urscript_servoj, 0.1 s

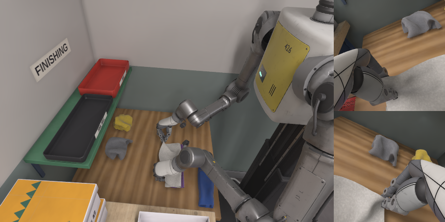R joints -1 16 -44 103 -14 -64 63, 474 -97 81, -1 19 -98, 99 -15 -4, 0, tips 17 44 135, 26 54 136, 7 52 136, -11 52 131. L joints 4 26 -56 104 -13 -64 79, 459 103 72, -1 -19 -98, -99 -16 4, 0, tips 17 -41 135, 24 -55 136, 6 -55 136, -11 -52 131. Torso joints 938. Base. Camera 437 574 885, 3 -75 -66, -100 -8 4
servoj([-0.0216, 0.2706, -0.7604, 1.7974, -0.2448, -1.1162, 1.0950]) # right
rq_move(255) # right
set_thumb([0.017, 0.044, 0.135]) # right
set_index([0.026, 0.054, 0.136]) # right
set_middle([0.007, 0.052, 0.136]) # right
set_ring([-0.011, 0.052, 0.131]) # right
servoj([0.0784, 0.4558, -0.9796, 1.8183, -0.2293, -1.1250, 1.3832]) # left
rq_move(255) # left
set_thumb([0.017, -0.041, 0.135]) # left
set_index([0.024, -0.055, 0.136]) # left
set_middle([0.006, -0.055, 0.136]) # left
set_ring([-0.011, -0.052, 0.131]) # left
set_torso([0.938])
set_base([0.000, 0.000, 0.0000])

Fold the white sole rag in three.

servoj([-0.0809, 0.2812, -0.7768, 1.7659, -0.3789, -0.9716, 1.1356]) # right
rq_move(254) # right
set_thumb([0.019, 0.063, 0.128]) # right
set_index([0.022, 0.041, 0.131]) # right
set_middle([0.006, 0.046, 0.133]) # right
servoj([0.0389, 0.4634, -1.0023, 1.7704, -0.3887, -1.0149, 1.4431]) # left
rq_move(254) # left
set_thumb([0.020, -0.063, 0.127]) # left
set_index([0.022, -0.043, 0.131]) # left
set_middle([0.006, -0.048, 0.133]) # left
